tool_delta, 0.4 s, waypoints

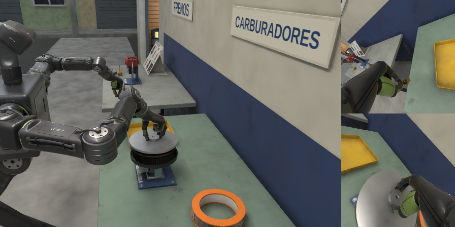R -64 558 1062, 0 100 0, 84 0 55, 40, tips 15 20 124, 24 74 125, 6 75 125, -10 41 58, -21 40 52. L -303 559 1580, 0 100 0, -62 0 -78, 0, tips 15 -40 124, 16 -54 125, 7 -45 63, -10 -42 56, -22 -42 51. Base. Camera 747, 1 39 92, 100 -1 0

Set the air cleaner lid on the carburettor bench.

R461473444500500510485t503529492i498485497m500485496r499502499l500502498 L500500500500500500501t501491497i502509497m500501500r500500500l501500500 B500500500
